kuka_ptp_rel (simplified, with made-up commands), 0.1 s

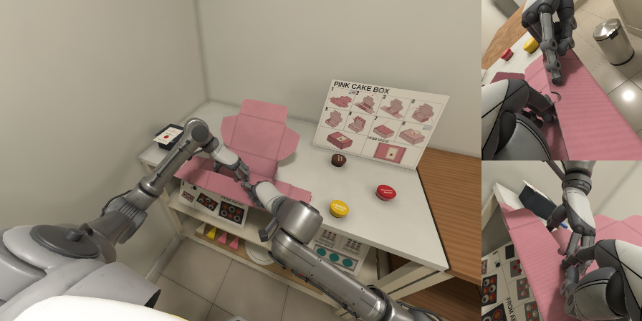R joints 32 16 -65 119 3 -64 39, 483 143 886, 23 27 -93, 60 72 36, 0, tips 27 86 102, 31 125 129, 6 43 71, -11 40 63. L joints 21 37 -5 111 77 -96 -51, 555 277 875, 9 -3 -100, -7 100 -3, 104, tips 9 11 132, 25 -113 135, 7 -113 135, -11 -113 131. Torso joints 729. Base. Head 25 43. Camera 125 35 1433, 66 30 -68, 42 -91 0

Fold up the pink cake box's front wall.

R: PTP_REL {A1 0.09, A2 0.21, A3 0.09, A4 -0.01, A5 0.49, A6 0.33, A7 -0.21}
R: SET_index({index_x 0.0, index_y -1.3, index_z 0.5})
L: SET_middle({middle_x 0.4, middle_y -0.9, middle_z 0.8})
